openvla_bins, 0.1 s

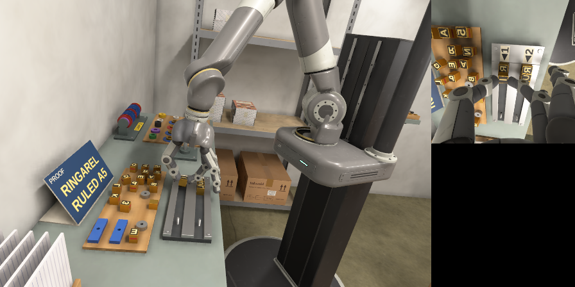R -89 92 781, -22 90 38, 97 19 12, 16, tips 0 -21 175, 30 100 174, 0 18 177, -30 95 176. Base. Camera 463, 13 -91 -39

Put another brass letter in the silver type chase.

128 128 128 128 128 128 3 128 128 128 128 127 128 128 128 128 128 128 128 128 128 128
